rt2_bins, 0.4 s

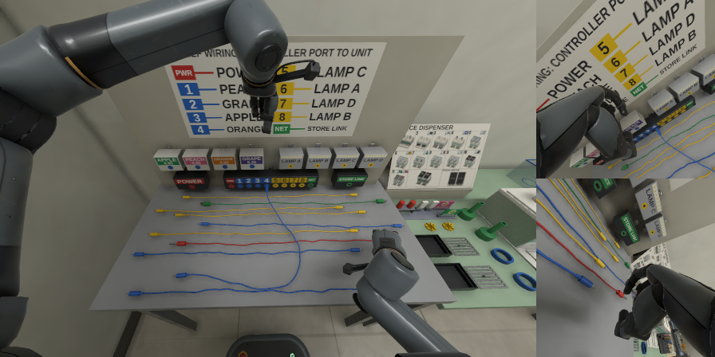R 355 -363 70, 1 -48 -88, 94 -29 17, 16, tips 17 24 108, 26 69 109, 6 43 75, -13 40 67. L 564 -13 386, 0 0 -100, -100 0 0, 15, tips 17 -24 108, 26 -68 109, 6 -44 75, -13 -41 67. Base. Camera 132 -2 617, 71 -2 -70, -3 -100 0

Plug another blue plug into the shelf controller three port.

0 88 128 106 82 132 124 212 128 128 128 128 128 128 128 128 128 128 128 128 128 128 128 128 128 128 213 128 128 128 128 128 128 128 128 128 128 128 128 128 128 128
